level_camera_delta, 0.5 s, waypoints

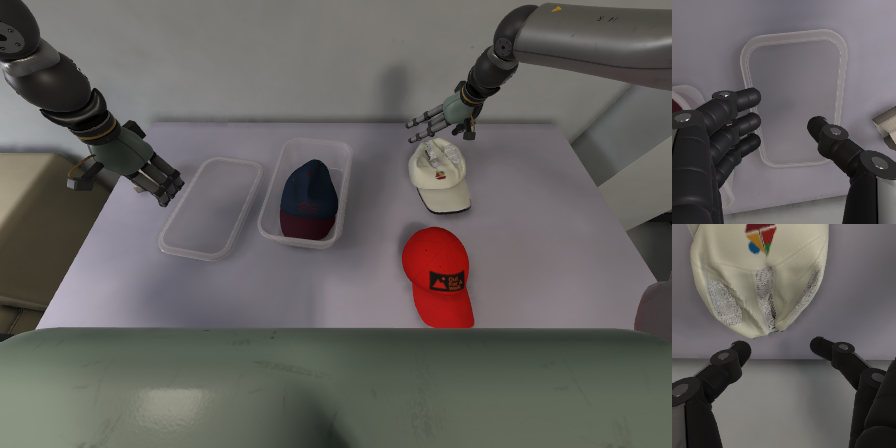R 313 505 599, -4 95 30, -99 0 -12, 52, tips 0 -39 145, 23 102 130, 0 31 146, -23 102 129. L -380 429 332, -1 100 0, -94 -1 34, 41, tips 0 30 145, 23 -28 147, 0 -28 147, -23 -28 147. Base. Head 0 60. Camera 1413, 0 87 50, 100 0 0

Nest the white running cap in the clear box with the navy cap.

R526528510501500500496t500504500i500502498m500502500r500500499 L500500500500500500499t500500501i500501500m500501500r500501500 B500500500
